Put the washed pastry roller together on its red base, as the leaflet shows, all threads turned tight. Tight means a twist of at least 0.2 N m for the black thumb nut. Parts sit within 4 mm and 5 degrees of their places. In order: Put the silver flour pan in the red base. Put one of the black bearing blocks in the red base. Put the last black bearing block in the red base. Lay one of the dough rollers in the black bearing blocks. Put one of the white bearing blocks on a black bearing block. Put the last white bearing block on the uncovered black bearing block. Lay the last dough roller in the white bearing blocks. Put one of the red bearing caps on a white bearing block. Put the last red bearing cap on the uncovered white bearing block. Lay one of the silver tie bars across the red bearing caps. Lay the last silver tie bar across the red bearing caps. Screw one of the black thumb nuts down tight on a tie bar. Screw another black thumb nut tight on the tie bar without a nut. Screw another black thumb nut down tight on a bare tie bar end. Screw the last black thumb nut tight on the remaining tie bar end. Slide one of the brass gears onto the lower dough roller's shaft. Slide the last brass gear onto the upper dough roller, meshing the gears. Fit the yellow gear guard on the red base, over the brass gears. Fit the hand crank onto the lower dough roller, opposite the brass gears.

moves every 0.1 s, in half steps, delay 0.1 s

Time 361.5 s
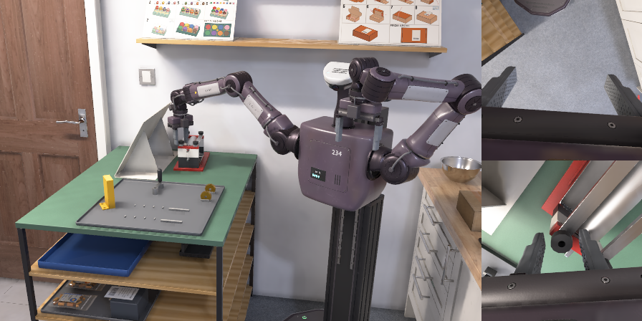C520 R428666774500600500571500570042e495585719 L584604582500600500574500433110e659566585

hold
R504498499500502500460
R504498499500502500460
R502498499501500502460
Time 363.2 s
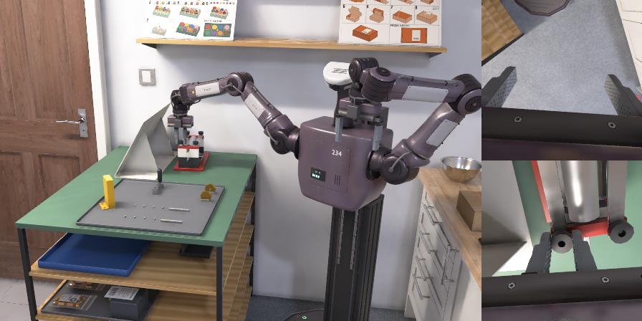C520 R428666774500600500597500477025e497585721 L584604582500600500574500433110e659566585

R504498499498600501500
R504498499498600501500
R504498499500600500500
R504498499500602500500
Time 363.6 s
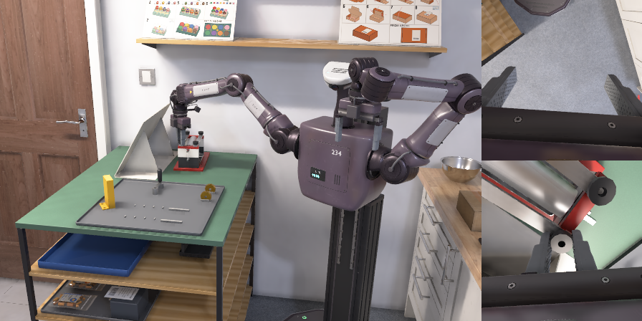C520 R428666774500600500552500415025e496587723 L584604582500600500574500433110e659566585

R504498499500600500500e492518507
R504498499500600500500
R504498499500602500500
R504498499500602500500
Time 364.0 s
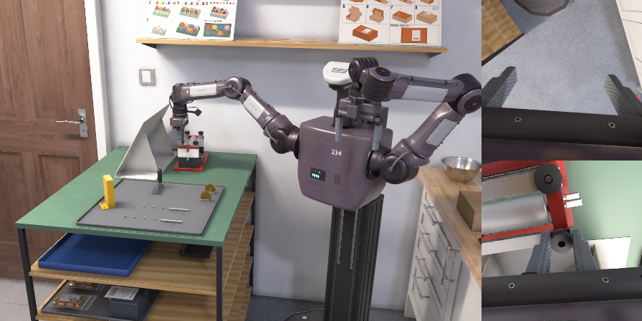C520 R428666774500600500477500403025e494591724 L584604582500600500574500433110e659566585

R504498499500600500500
R504498499500600500500e484528501
R504498499500600500500
R504498499500600500500
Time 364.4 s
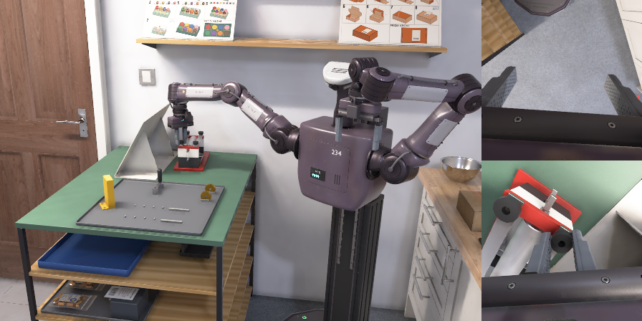C520 R428666774500600500415500448025e491596725 L584604582500600500574500433110e660566585

R504498499500578500500
R504498499500536500500
hold
hold
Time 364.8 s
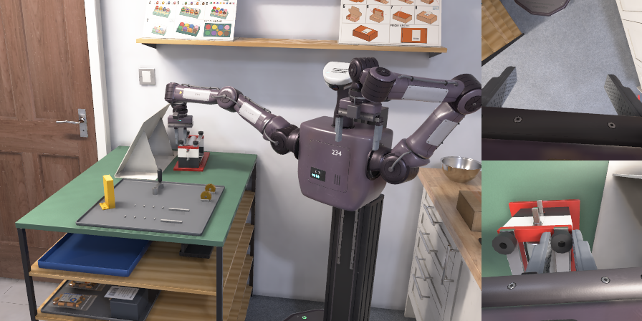C520 R428666775500600500400500500025e488601725 L584604582500600500574500433110e660566585

R504498499500500500517
hold
hold
hold
hold
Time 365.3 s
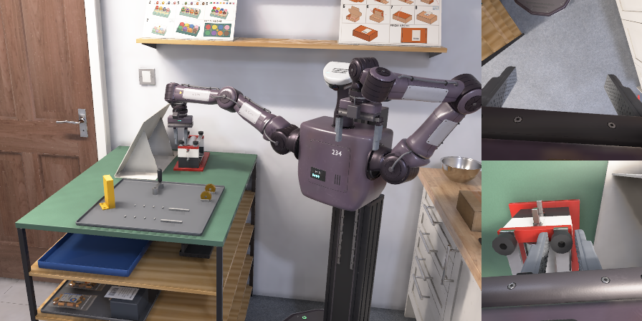C520 R428666774500600500400500501039e488602725 L584604582500600500574500433110e659566585

hold
R504498501501492502500
R504498499501456502500
R504498499500418500500e518474502
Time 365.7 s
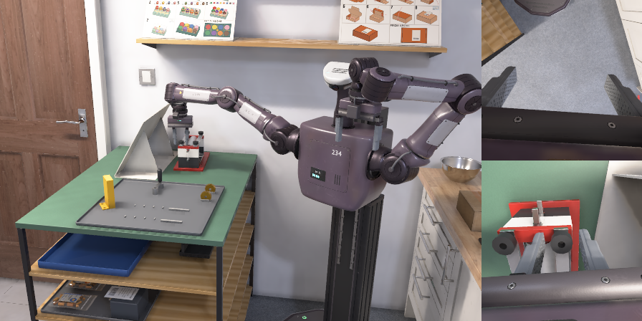C520 R428666774500600500400500498042e488601725 L584604582500600500574500433110e659566585

R504498499500402500500
R504496499500398500500
R503496501500398500500
R504498501500400500500
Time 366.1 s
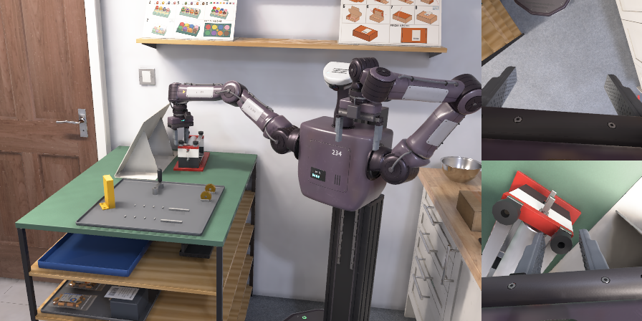C520 R428666774500600500432500427042e493594725 L584604582500600500574500433110e660566585

R504500501501400502500
R502498499501398502500
R502496499500400500500
R503496501500400500500
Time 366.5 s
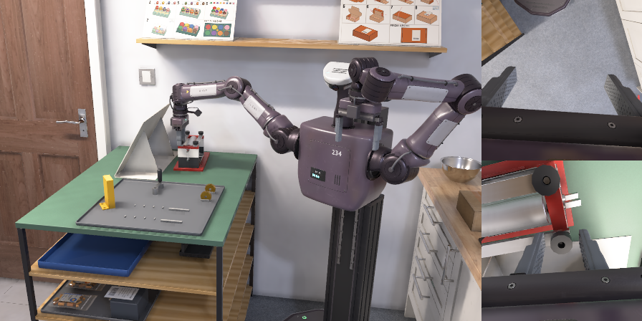C520 R428666774500600500494500400042e495590724 L584604582500600500574500433110e659566585

R503500501500400500500
R504498501501400502500
R504498499501400502500
R502496499500400500500
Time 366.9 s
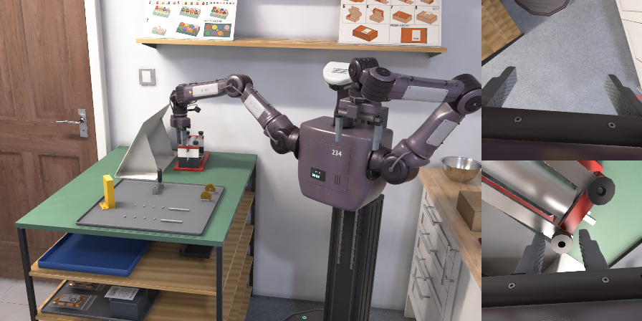C520 R428666774500600500566500425042e496587722 L584604582500600500574500433110e659566585

R503498501500398500500
R503498501501400502500
R503498501501400502500
R504498501500400500500
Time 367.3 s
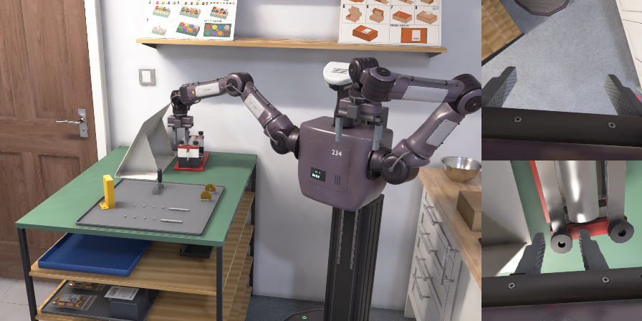C520 R428666774500600500600500494042e496585721 L584604582500600500574500433110e659566585

R504498499500400500500
R502498499500406500500
R503498501500442500500
hold
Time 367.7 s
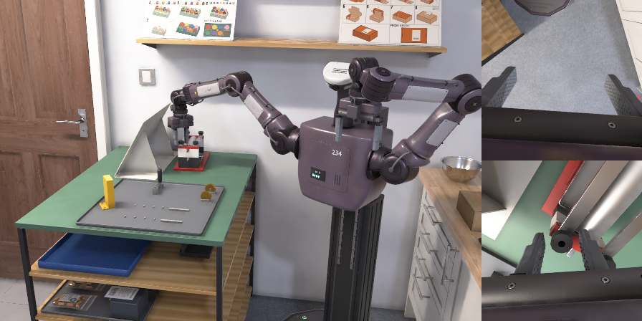C520 R428666774500600500576500565042e495585719 L584604582500600500574500433110e659566585

hold
R502496499499502503460
R502496499499500503460
R504498499500500500460
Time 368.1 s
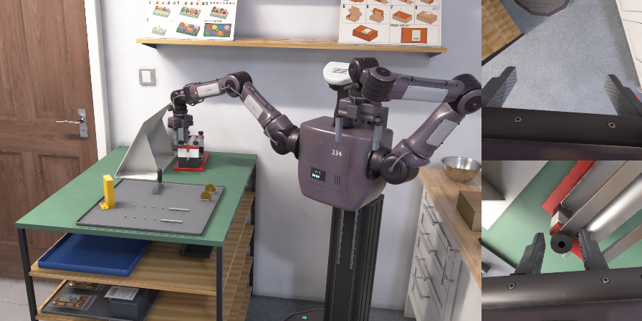C520 R428666774499600500571501571042e496585719 L584604582500600500574500433110e659566585

hold
hold
R503498501500500500468
hold
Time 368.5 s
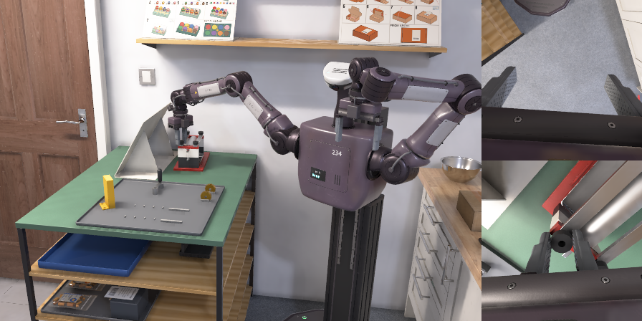C520 R428666774500600500571500571025e496585719 L584604582500600500574500433110e659566585

hold
R503498501500508500500
R503498501500544500500
R503498501500582500500
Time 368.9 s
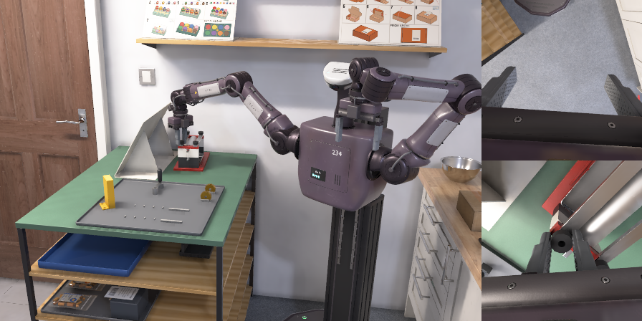C520 R428666774500600500576500565025e496585719 L584604582500600500574500433110e659566585

R503498501500598500500
R503498501500600500500
R503498501500602500500
R503498501500602500500e499504503
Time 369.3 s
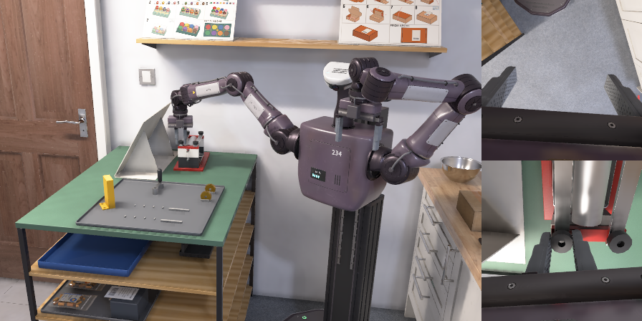C520 R428666774500600500600500496025e496585720 L584604582500600500574500433110e659566585

R503498501500600500500
R504498501500600500500
R504498501500600500500
R504498501500600500500
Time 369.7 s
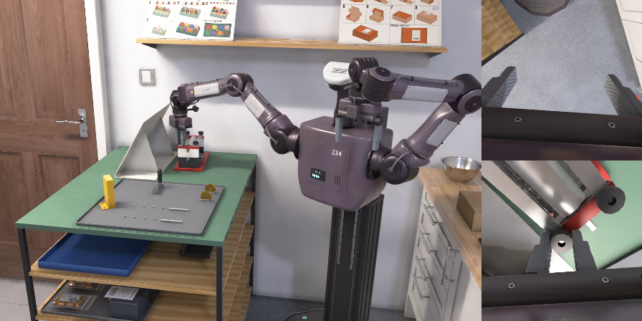C520 R428666774500600500568500427025e496586722 L584604582500600500574500433110e659566585

R504498501500602500500
R504498501500602500500
R504498499500600500500
R504498499500600500500
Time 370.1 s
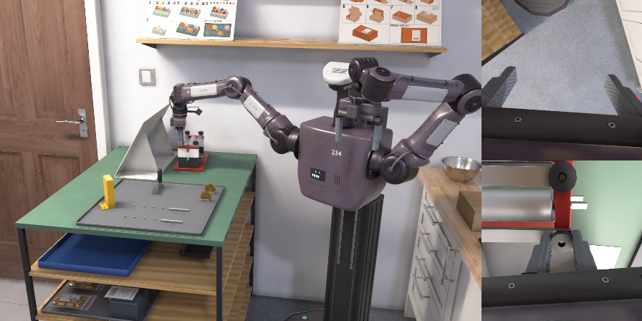C520 R428666774500600500496500400025e495589724 L584604582500600500574500433110e660566585

R506498498500600500500
R506498498500602500500e487522504
R506498498500602500500
R506498498500602500500
